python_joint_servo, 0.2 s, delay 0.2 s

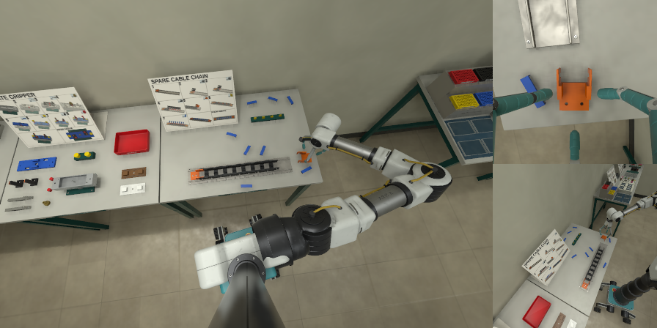R joints 55 90 -79 124 75 -70 82, 377 -473 51, 0 0 -100, 71 -71 0, 74, tips 0 -43 199, 37 22 199, -38 22 200. Torso joints 446. Base. Camera 32 -28 1095, 35 -10 -93, -28 -96 -1
arm.servo_j([0.965, 1.570, -1.381, 2.167, 1.317, -1.229, 1.427])
arm.gripper.move(0.074)
arm.move_thumb(0.000, -0.043, 0.199)
arm.move_index(0.037, 0.022, 0.199)
arm.move_middle(-0.038, 0.022, 0.200)
torso.move(0.446)
base.move(0.000, 0.000, 0.000)

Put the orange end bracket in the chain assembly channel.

arm.servo_j([0.927, 1.549, -1.408, 2.143, 1.271, -1.175, 1.444])
arm.gripper.move(0.072)
arm.move_thumb(0.000, -0.042, 0.199)
arm.move_index(0.036, 0.021, 0.199)
arm.move_middle(-0.036, 0.021, 0.200)
